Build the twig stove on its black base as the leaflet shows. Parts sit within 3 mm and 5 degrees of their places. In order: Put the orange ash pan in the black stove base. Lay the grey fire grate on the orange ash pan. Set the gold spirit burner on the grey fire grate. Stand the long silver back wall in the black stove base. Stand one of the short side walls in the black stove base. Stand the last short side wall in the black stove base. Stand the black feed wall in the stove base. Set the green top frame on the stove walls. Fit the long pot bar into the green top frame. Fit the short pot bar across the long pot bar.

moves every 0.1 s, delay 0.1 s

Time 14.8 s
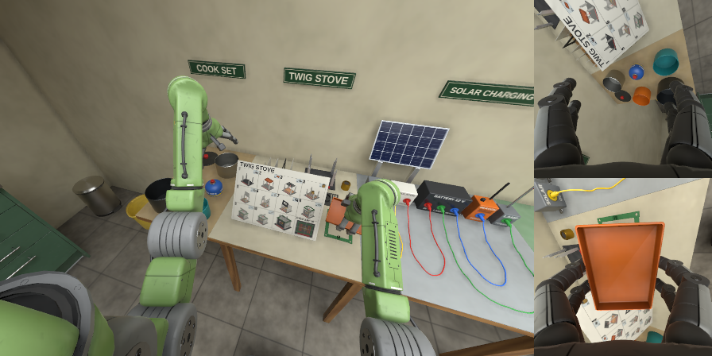C542 R582642355509590543459543419092t518444647i518553647m482553647r482445646e562610256 L463592389502589546424531443126t518574647i518426647m482426647r482574647e461587303

B502503499
B506498500
R504500498 B512498500
B519498500
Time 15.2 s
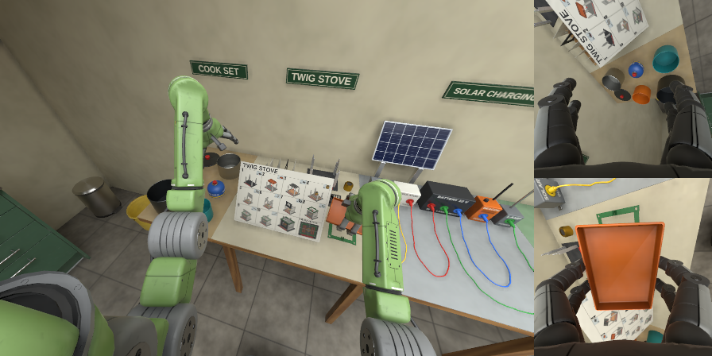C542 R582642356509590543459543419092t518444647i518553647m482553647r482445646e563610257 L463591389502589546424531443126t518574647i518426647m482426647r482574647e461587303

B525498500
B531497500
B536497500
B540496499
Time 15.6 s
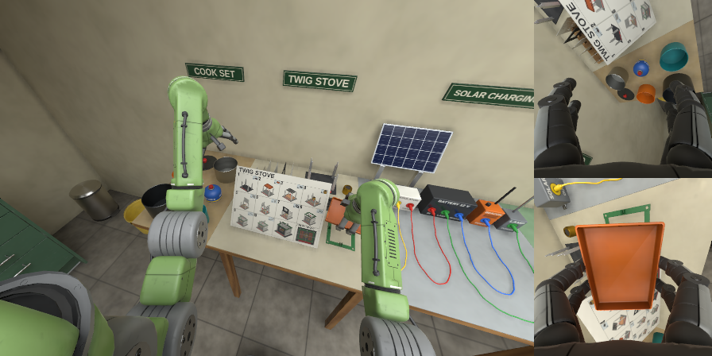C542 R581642356508590543459543419092t518444647i518553647m482553647r482445646e562610258 L462592390501589546424531443126t518574647i518426647m482426647r482574647e460587304

B544495499
B547495499
B550495500
B553494500
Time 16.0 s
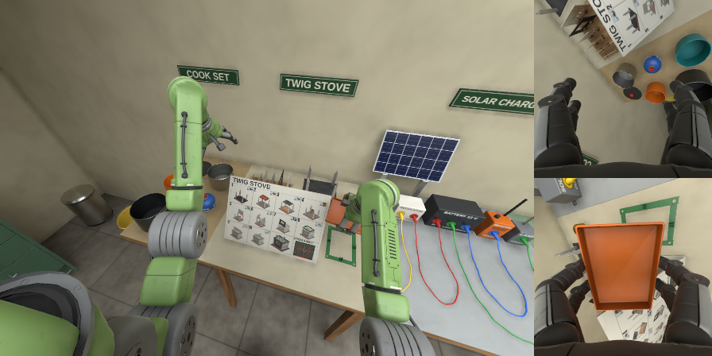C542 R581642356509590543459543419092t518444647i518553647m482553647r482445646e562610257 L462592390501589546424531443126t518574647i518426647m482426647r482574647e460587303

B555494500
B556494499
B557494499
B557494500
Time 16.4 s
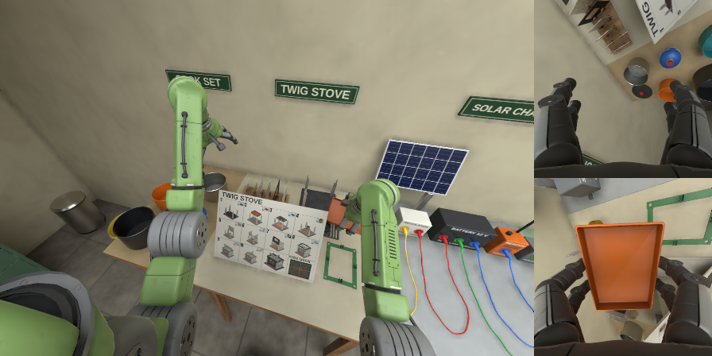C542 R581643356508590543459542419092t518444647i518553647m482553647r482445646e562610257 L462592390501589546424531443126t518574647i518426647m482426647r482574647e460587303

B555494500
B553494499
B551494499
B549495500
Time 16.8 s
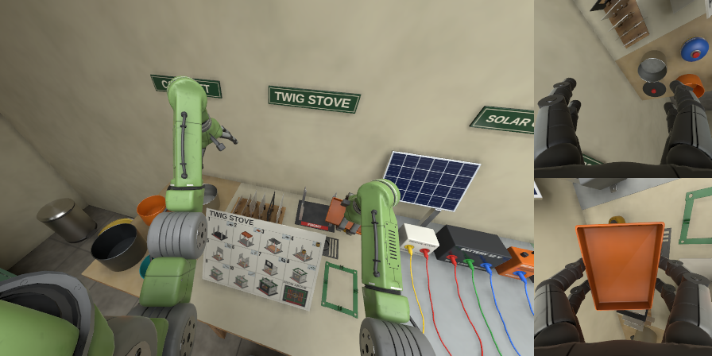C542 R581643355508590543459542419092t518444647i518553647m482553647r482445646e562610258 L462592389501589546424530443126t518574647i518426647m482426647r482574647e461587305

B545496500
B541496500
B537496499
B532496500
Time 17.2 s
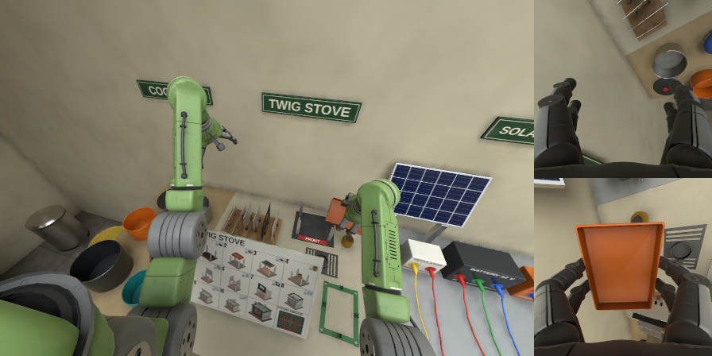C542 R581643355508590543459542419092t518444647i518553647m482553647r482445646e561610255 L462592389501589545424530443126t518574647i518426647m482426647r482574647e460587302

B526497500
B520498500
B514499499
B508499500
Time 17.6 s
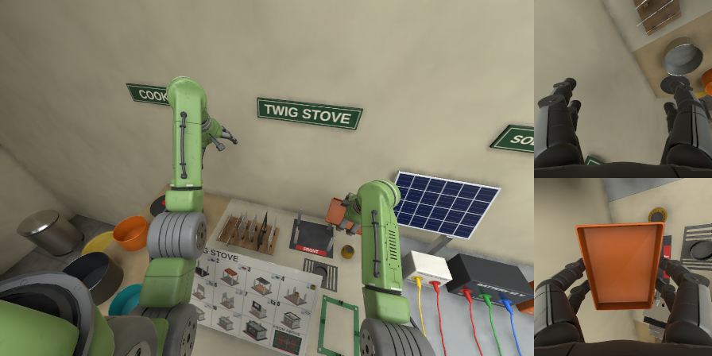C542 R581643355508590543459542419092t518444647i518553647m482553647r482445646e561610255 L462592389501589545424530443126t518574647i518426647m482426647r482574647e459587301

hold
hold
hold
hold
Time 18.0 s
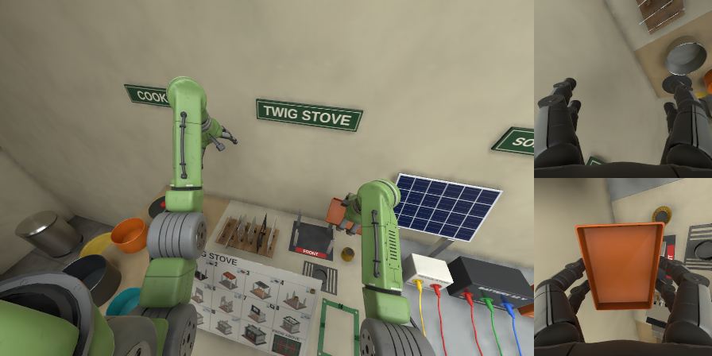C542 R581642355508590543459542419092t518444647i518553647m482553647r482445646e561610256 L462592389501589546424531443126t518574647i518426647m482426647r482574647e460587303

hold
hold
hold
hold
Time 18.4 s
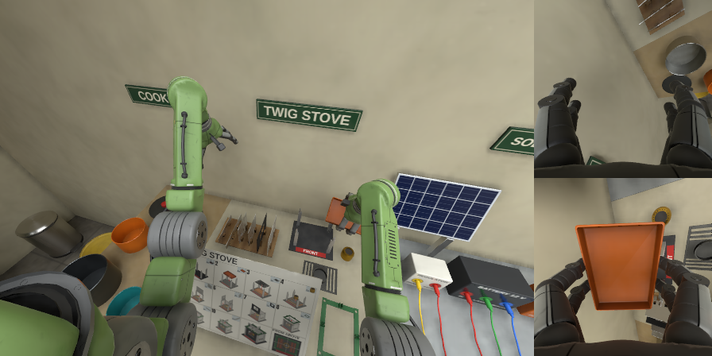C542 R581642356508590543459542419092t518444647i518553647m482553647r482445646e561610257 L462592390501589546424531443126t518574647i518426647m482426647r482574647e460587303

hold
R491498501496498500500
R482499506492496501500
R473501512488495502500
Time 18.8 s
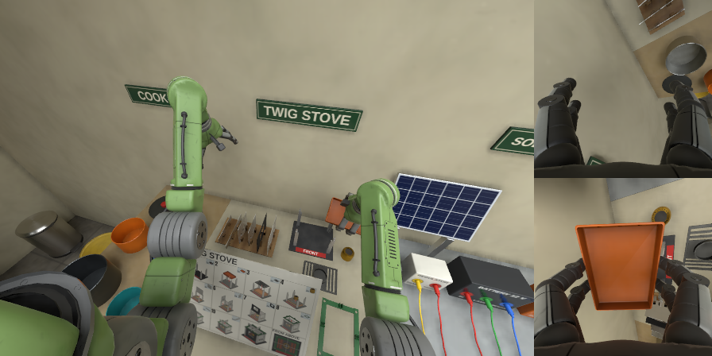C542 R580642356508591541460541418092t518444647i518553647m482553647r482445646e561610258 L462592389501589546424531443126t518574647i518426647m482426647r482574647e460587303

R468504515485494502500
R468508515484493503500
R471514512484494503500
R476522509484494502500
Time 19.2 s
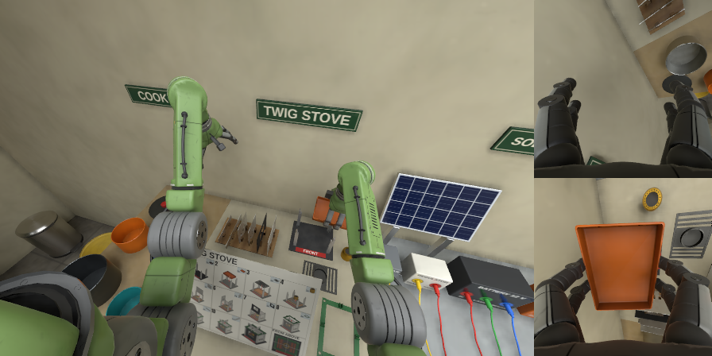C542 R568645361502597522467522408092t518444647i518553647m482553647r482445646e560601272 L462592390501589546424531443126t518574647i518426647m482426647r482574647e460587303

R481526507486495500500
R489526504490496500500
R494522502495498500500
R499513500
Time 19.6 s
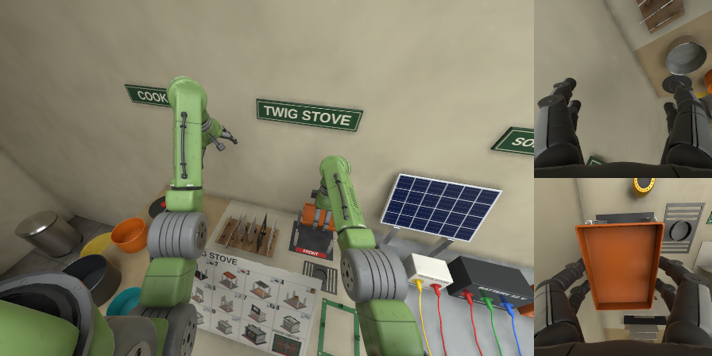C542 R559657365500600500473500404092t518444647i518553647m482553647r482445646e557597287 L462592389501589546424531443126t518574647i518426647m482426647r482574647e460587302

hold
hold
hold
hold
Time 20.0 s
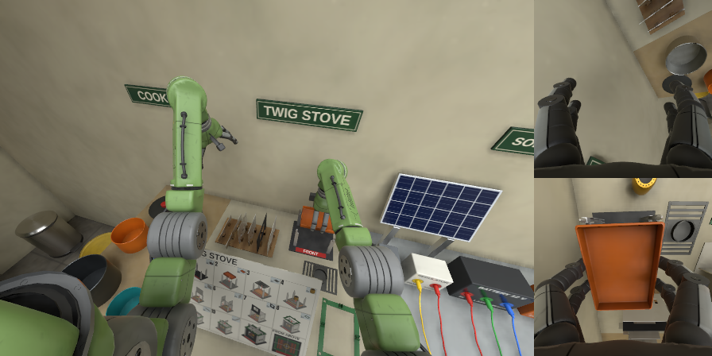C542 R559659365500600500474500404092t518444647i518553647m482553647r482445646e557597287 L462592389501589546424531443126t518574647i518426647m482426647r482574647e460587302

hold
hold
hold
R500498498
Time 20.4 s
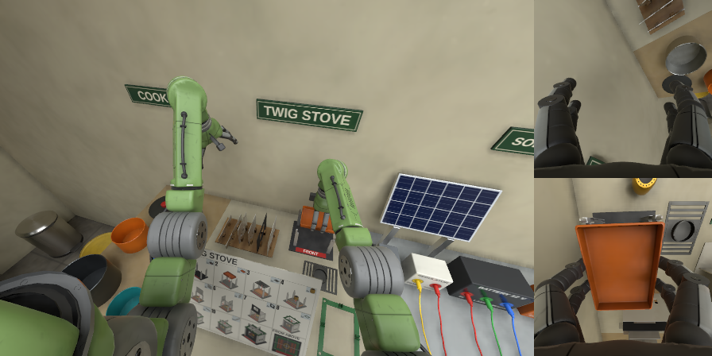C542 R559659365500600500473500404092t518444647i518553647m482553647r482445646e557597287 L462592389501589546424531443126t518574647i518426647m482426647r482574647e460587302

hold
Re499506504
Re500506503
hold
hold
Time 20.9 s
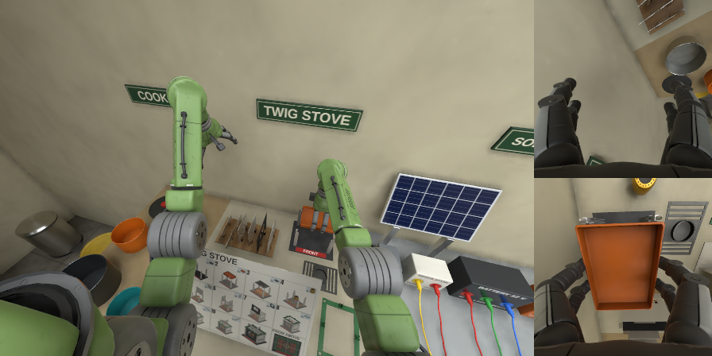C542 R559659365500600501473500404092t518444647i518553647m482553647r482445646e557598287 L462591389501589546424531443126t518574647i518426647m482426647r482574647e460587303

hold
hold
R501499498
R501499497
hold
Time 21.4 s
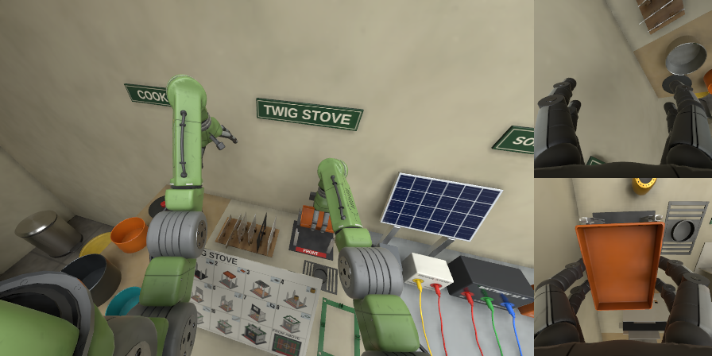C542 R559659365500600500473500404092t518444647i518553647m482553647r482445646e557598287 L462591389501589546424531443126t518574647i518426647m482426647r482574647e460586303

hold
hold
R500503499499500500500
R500508499499501499500
R500512499
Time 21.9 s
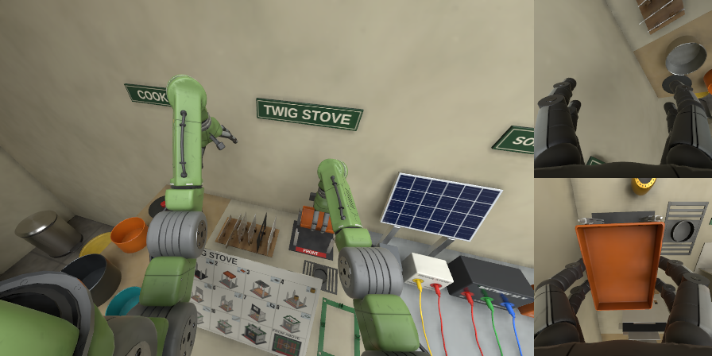C542 R559660365500600500473500404092t518444647i518553647m482553647r482445646e557598287 L462591389501589546424531443126t518574647i518426647m482426647r482574647e460586303

R500514499
R500516498
R500518498
R500525498
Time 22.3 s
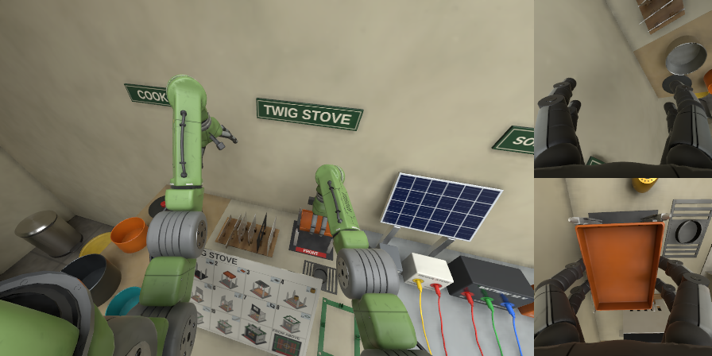C542 R559666365501600499473500404092t518444647i518553647m482553647r482445646e557601287 L462591389501589546424531443126t518574647i518426647m482426647r482574647e460586303

R501531499
R501534498
R501533498
R500532498
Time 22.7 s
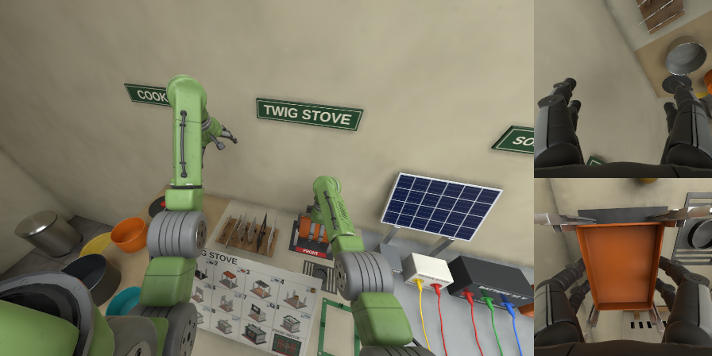C542 R559682365501600499473499404092t518444647i518553647m482553647r482445646e557607288 L462591389501589546424531443126t518574647i518426647m482426647r482574647e460586303

R500530498
R500523499
R500515498
R500505499
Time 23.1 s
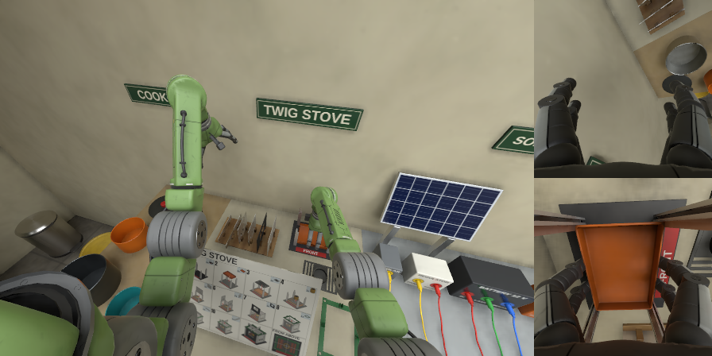C542 R559692365501600499473499404092t518444647i518553647m482553647r482445646e557610290 L462591389501589546424531443126t518574647i518426647m482426647r482574647e460586302

R500501498
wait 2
Rt500508501i500487500m500487500r500514501
Rt500499500i500500501m500500501r500500501
Ri500501500m500501500r500499500
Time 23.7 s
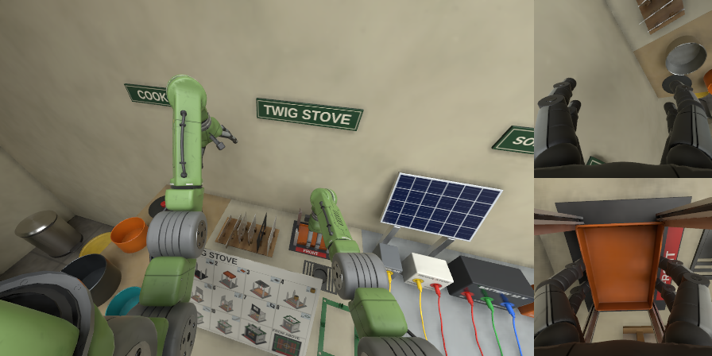C542 R559693365501600500473500404093t518444647i518553647m482553647r482444646e557610290 L462591389501589546424531443126t518574647i518426647m482426647r482574647e460586303

Rt500499500i500501500m500502500r500499500
Rt500498500i500501500m500501500r500498500
Rt500497500i500502500m500502500r500498500
Rt500495500i500508500m500506500r500494500
Ri500507500r500496500
Rt500498500
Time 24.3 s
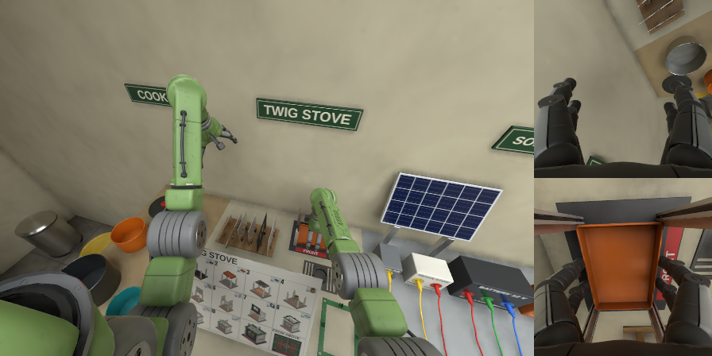C542 R559693365501600500473500404105t518438647i518559647m482559647r482439647e557610290 L462591389501589546424531443126t518574647i518426647m482426647r482574647e460586303

hold
R501494498t500501500
R500483498
R500472499
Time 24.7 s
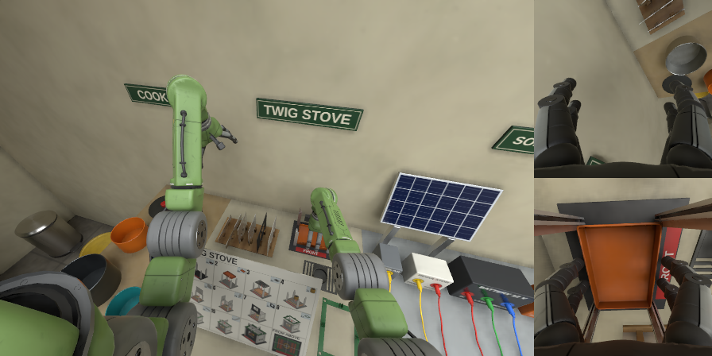C542 R559691365501600500473500404109t518438647i518562647m482561647r482438647e557610289 L462591389501589546424531443126t518574647i518426647m482426647r482574647e460586303

R500464499
R500460498
R500459498
R500460499
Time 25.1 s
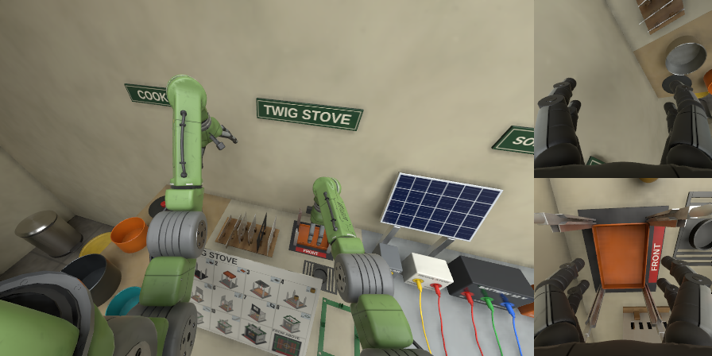C542 R559676365501600500473500404108t518438647i518562647m482561647r482438647e557607287 L462591389501589546424531443126t518574647i518426647m482426647r482574647e460586303

R500461499
R501464499
R501471499
R500481499
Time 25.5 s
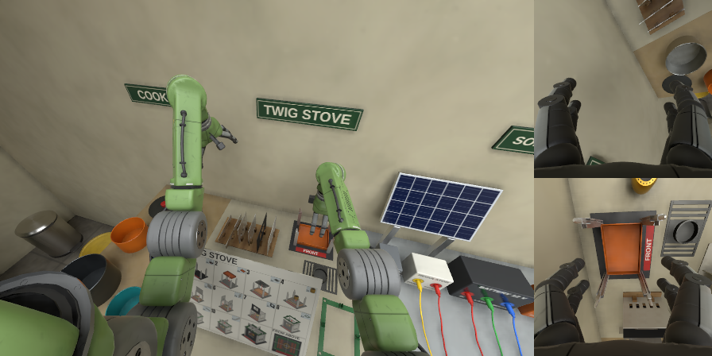C542 R559661365501600500473500404108t518438647i518562647m482561647r482438647e557600287 L462591389501589546424531443126t518574647i518426647m482426647r482574647e460586303

R500491499
hold
hold
hold
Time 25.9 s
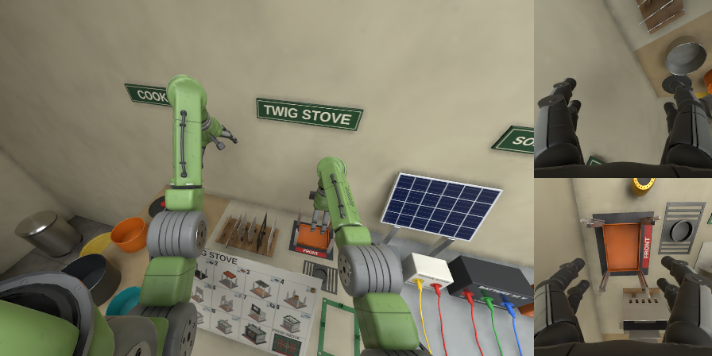C542 R559658365501600500473500404108t518438647i518562647m482561647r482438647e557597287 L462591389501589546424531443126t518574647i518426647m482426647r482574647e460586303

R503497492502504501500t500505500i500495500m500495500r500505500
R507494484505509501500t500511500i500490500m500490500r500511500
R510492477507513501500t500511500i500489500m500489500r500512500
R511491474508516501500t500508500i500489500m500489500r500512500
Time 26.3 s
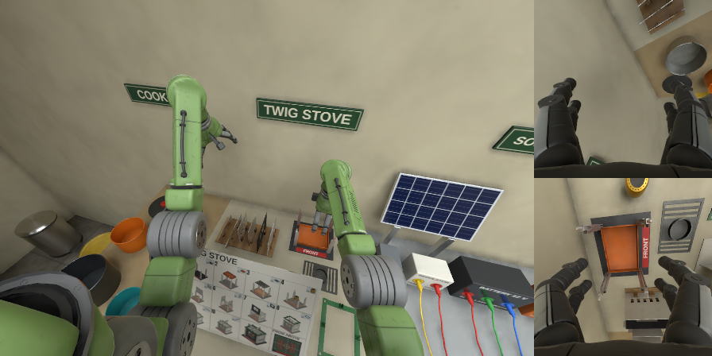C542 R561656360500600506462505408091t518447647i518554647m482553647r482447647e558601278 L462591389501589545424531443126t518574647i518426647m482426647r482574647e460586302

R511491473508518501500t500505500i500489500m500489500r500512500
R512492474508518502500t500504500i500490500m500491500r500505500
R511494475507518502500t500505500i500496500m500495500r500505500
R510497476506518503500t500507500i500496500m500497500r500503500
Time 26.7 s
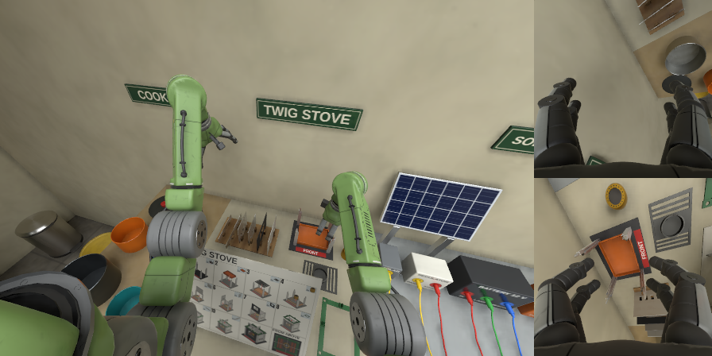C542 R566653350501598518440515422074t518453647i518543647m482543647r482456647e559605263 L462591389501589546424531443126t518574647i518426647m482426647r482574647e460586303

R510499477506518503500t500499500i500495500m500495500r500506500
R510500477506518503500t500504500i500486499m500486499r500514499
R508503478505519503500t500502500i500499500m500499500r500501500
R507506480504519504500t500506499i500496499m500497499r500504499
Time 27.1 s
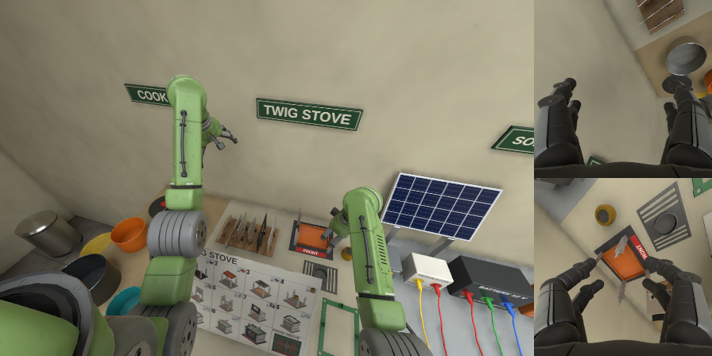C542 R570653341502596526420518442062t518457647i518535647m482534647r482465646e559608249 L462591389501589546424531443126t518574647i518426647m482426647r482574647e460586303

R505509482503519504500t500502499i500506500m500507500r500494500
R503512484502519504500
R500515486500519504500t500499500
R498517488499519504500
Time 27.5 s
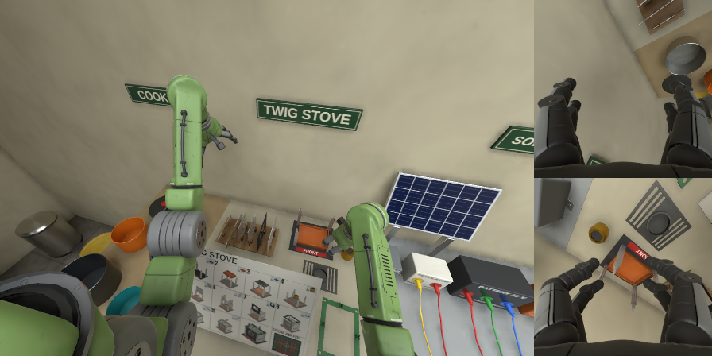C542 R571657336504596529408515464064t518460646i518539646m482540646r482461646e558610243 L462591390501589546424531443126t518574647i518426647m482426647r482574647e460586303

R495517488497519504500
R493516488495518504500
R491515488494518505500
R489514489493518505500
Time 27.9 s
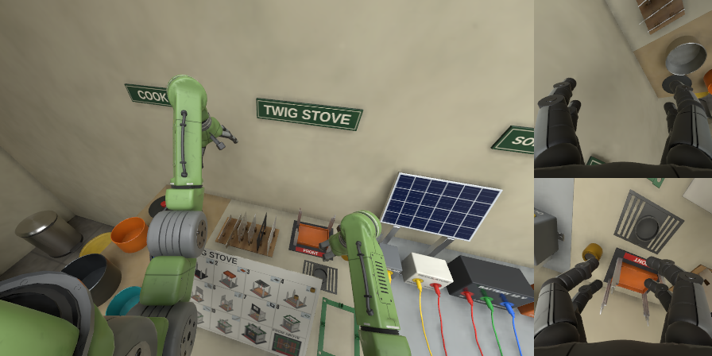C542 R569664331506597522401508490066t518459646i518540646m482541646r482460646e557611240 L462591390501589546424531443126t518574647i518426647m482426647r482574647e460586303

R487514488492517505500
R487515489491517505500
R486517489490516504500
R486519489491515503500
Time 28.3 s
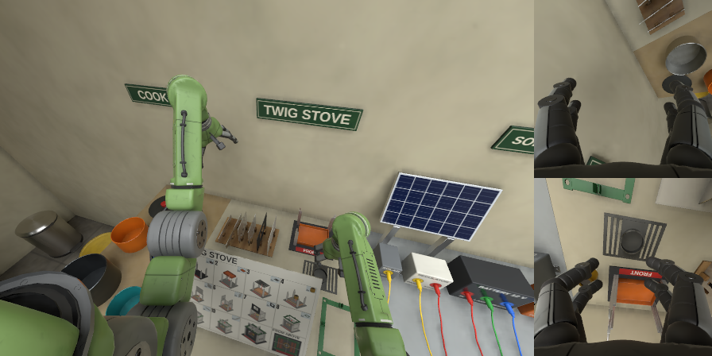C542 R563670326503600510401501515066t518459646i518540646m482541646r482460646e557610242 L462591390501589546424531443126t518574647i518426647m482426647r482574647e460586303

R489521491493512503500
R493521494495508502500
R497514497
hold
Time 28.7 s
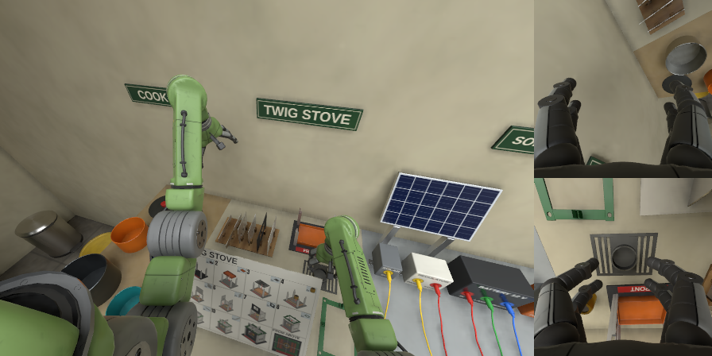C542 R559679323500600500404500529066t518459646i518540646m482541646r482460646e557610246 L462591390501589546424531443126t518574647i518426647m482426647r482574647e460586303

hold
hold
hold
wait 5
R500509498
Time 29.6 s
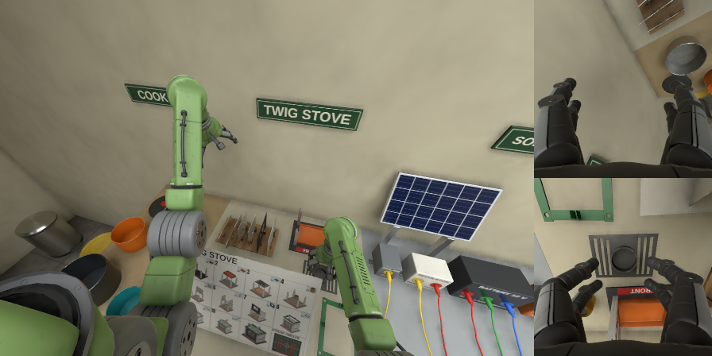C542 R559680323500600500404500529066t518459646i518540646m482541646r482460646e557611246 L462591390501589546424531443126t518574647i518426647m482426647r482574647e460586303

R499518498
R499523499
R499523499
R500522499
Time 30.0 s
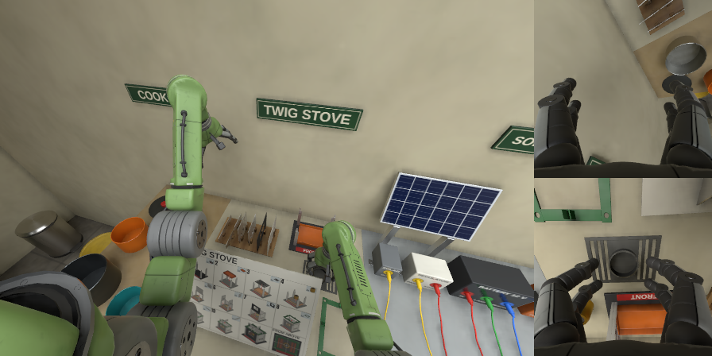C542 R559686323500600500404500529066t518459646i518540646m482541646r482460646e557613247 L462591390501589546424531443126t518574647i518426647m482426647r482574647e460586303

R500518499
R500511498
hold
hold
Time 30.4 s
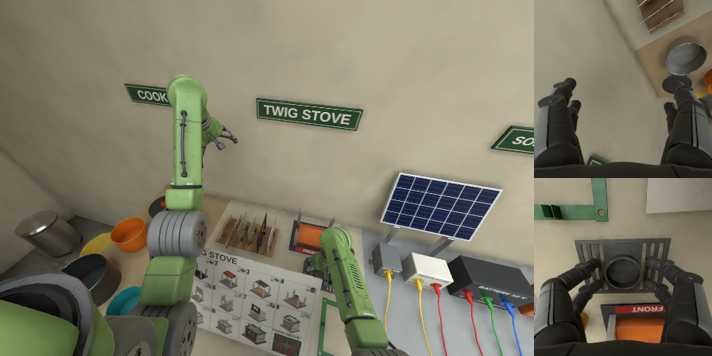C542 R559693323500600500404500529066t518459646i518540646m482541646r482460646e556616247 L462591390501589546424531443126t518574647i518426647m482426647r482574647e460586303

hold
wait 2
R500500500
hold
R500499500
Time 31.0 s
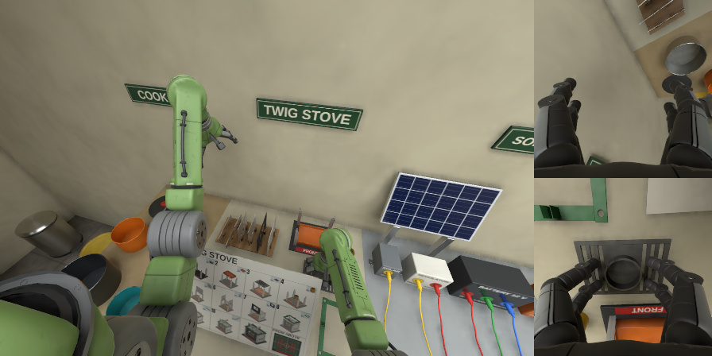C542 R559694323500600500404500529066t518459646i518540646m482541646r482460646e556616247 L462591390501589546424531443126t518574647i518426647m482426647r482574647e460586303

hold
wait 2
Rt500505500i500495500m500495500r500505500
hold
Rt500505500i500495500m500495500
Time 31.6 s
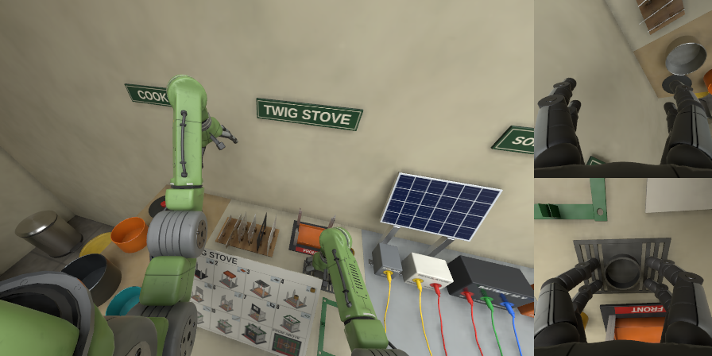C542 R559693323500600500404500529062t518461646i518539647m482539647r482461646e556616247 L462591390501589546424531443126t518574647i518426647m482426647r482574647e460586303

Rt500505500i500495500m500495500r500505500
Rt500505500i500495500m500495500r500505500
Ri500495500m500495500
Rt500504500i500495500m500495500r500505500
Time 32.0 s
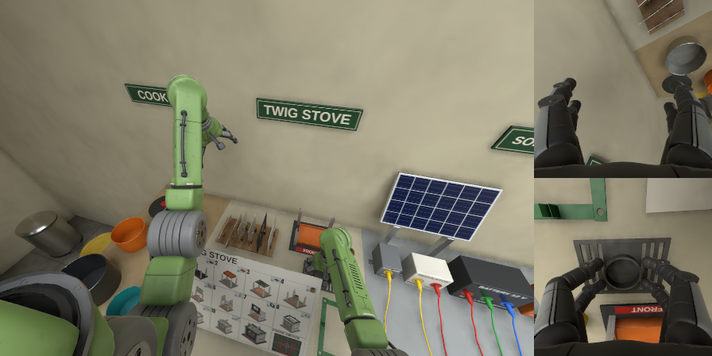C542 R559693323500600500404500529050t518467646i518533647m482533647r482467646e556616247 L462591390501589546424531443126t518574647i518426647m482426647r482574647e460586303

Rt500504500i500495500m500495500r500505500
Rt500504500i500495500m500495500
Rt500504500i500495500m500495500r500499500
Rt500502499i500496499m500496499r500503499
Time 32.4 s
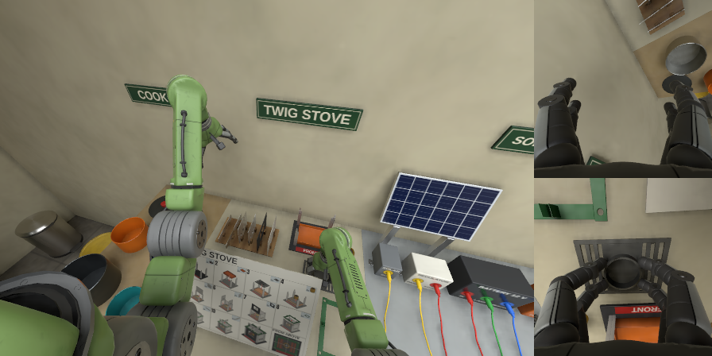C542 R559693323500600500404500529042t518471647i518528647m482529647r482469647e556616247 L462591390501589546424531443126t518574647i518426647m482426647r482574647e460586303

Rt500506499i500490498m500490498r500511498
Rt500511497i500484495m500484495r500518495
Rt500512497i500483495m500483495r500518495
Rr500517496
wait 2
R500491499
R500481499501500501500e500501497 Le500499501
R500471499503500501500e500500491
